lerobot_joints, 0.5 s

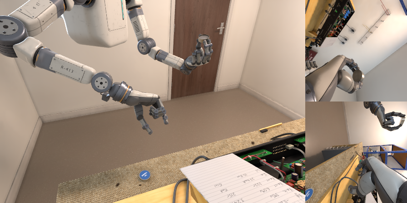R joints -1 68 -35 104 39 -7 -33, 438 -284 173, 62 -23 -75, 42 90 7, 33, tips 15 13 124, 15 80 125, 7 43 75, -10 41 66, -21 39 60. L joints 15 -2 -5 61 139 -70 40, 488 29 387, 4 -31 95, -68 69 25, 33, tips 15 -22 124, 24 -70 125, 6 -70 125, -10 -43 56, -22 -42 50. Torso joints 808. Camera 632 -696 533, -39 76 -51, 89 45 -1
{"right_j1.pos": -1.1, "right_j2.pos": 68.4, "right_j3.pos": -35.2, "right_j4.pos": 103.5, "right_j5.pos": 38.6, "right_j6.pos": -7.4, "right_j7.pos": -32.6, "right_grip.pos": 35, "right_thumb_x.pos": 15.1, "right_thumb_y.pos": 13.4, "right_thumb_z.pos": 124.4, "right_index_x.pos": 15.2, "right_index_y.pos": 80.2, "right_index_z.pos": 125.2, "right_middle_x.pos": 6.5, "right_middle_y.pos": 43.5, "right_middle_z.pos": 74.6, "right_ring_x.pos": -9.9, "right_ring_y.pos": 40.5, "right_ring_z.pos": 66.3, "right_little_x.pos": -21.4, "right_little_y.pos": 39.3, "right_little_z.pos": 60.0, "left_j1.pos": 15.5, "left_j2.pos": -1.5, "left_j3.pos": -5.4, "left_j4.pos": 61.3, "left_j5.pos": 139.1, "left_j6.pos": -69.6, "left_j7.pos": 40.1, "left_grip.pos": 34, "left_thumb_x.pos": 14.9, "left_thumb_y.pos": -22.5, "left_thumb_z.pos": 124.5, "left_index_x.pos": 23.5, "left_index_y.pos": -69.7, "left_index_z.pos": 125.4, "left_middle_x.pos": 6.2, "left_middle_y.pos": -70.3, "left_middle_z.pos": 125.4, "left_ring_x.pos": -10.1, "left_ring_y.pos": -42.9, "left_ring_z.pos": 55.8, "left_little_x.pos": -22.3, "left_little_y.pos": -41.8, "left_little_z.pos": 50.3, "t1.pos": 807.8}

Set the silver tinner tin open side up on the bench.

{"right_j1.pos": 2.7, "right_j2.pos": 60.4, "right_j3.pos": -21.6, "right_j4.pos": 122.3, "right_j5.pos": 37.5, "right_j6.pos": -35.6, "right_j7.pos": -24.9, "right_grip.pos": 35, "right_thumb_x.pos": 15.1, "right_thumb_y.pos": 13.0, "right_thumb_z.pos": 124.4, "right_index_x.pos": 15.3, "right_index_y.pos": 80.4, "right_index_z.pos": 125.2, "right_middle_x.pos": 6.5, "right_middle_y.pos": 43.5, "right_middle_z.pos": 74.7, "right_ring_x.pos": -9.9, "right_ring_y.pos": 40.5, "right_ring_z.pos": 66.4, "right_little_x.pos": -20.8, "right_little_y.pos": 39.4, "right_little_z.pos": 59.5, "left_j1.pos": 15.4, "left_j2.pos": -1.5, "left_j3.pos": -5.5, "left_j4.pos": 61.5, "left_j5.pos": 139.1, "left_j6.pos": -69.4, "left_j7.pos": 40.2, "left_grip.pos": 18, "left_thumb_x.pos": 16.0, "left_thumb_y.pos": -40.3, "left_thumb_z.pos": 120.5, "left_index_x.pos": 22.6, "left_index_y.pos": -62.5, "left_index_z.pos": 124.0, "left_middle_x.pos": 6.0, "left_middle_y.pos": -59.7, "left_middle_z.pos": 122.2, "left_ring_x.pos": -10.2, "left_ring_y.pos": -43.0, "left_ring_z.pos": 55.7, "left_little_x.pos": -22.0, "left_little_y.pos": -41.8, "left_little_z.pos": 50.2, "t1.pos": 807.6}
